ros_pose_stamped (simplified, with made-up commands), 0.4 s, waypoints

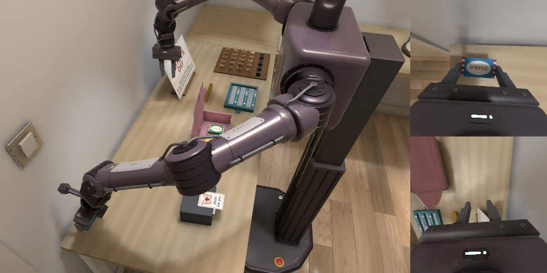R 563 -232 214, -3 17 -98, 100 -1 -3, 37. L 660 396 76, 41 -5 -91, -11 -99 0, 79. Base. Camera 221 753 939, 12 -67 -74, -98 -20 2
right_pose: {position: {x: 0.5635, y: -0.2319, z: 0.2143}, orientation: {x: -0.708, y: -0.701, z: -0.049, w: 0.072}}
right_gripper: {position: 0.0371}
left_pose: {position: {x: 0.6597, y: 0.3959, z: 0.0759}, orientation: {x: 0.976, y: -0.053, z: 0.209, w: 0.012}}
left_gripper: {position: 0.0787}
base: {forward: 0.0000, left: 0.0000, turn_left: 0.000}

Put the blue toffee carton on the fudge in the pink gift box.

right_pose: {position: {x: 0.5639, y: -0.2325, z: 0.2141}, orientation: {x: -0.708, y: -0.701, z: -0.049, w: 0.072}}
left_pose: {position: {x: 0.6384, y: 0.3589, z: 0.0905}, orientation: {x: 0.977, y: -0.054, z: 0.208, w: 0.012}}
left_gripper: {position: 0.0766}
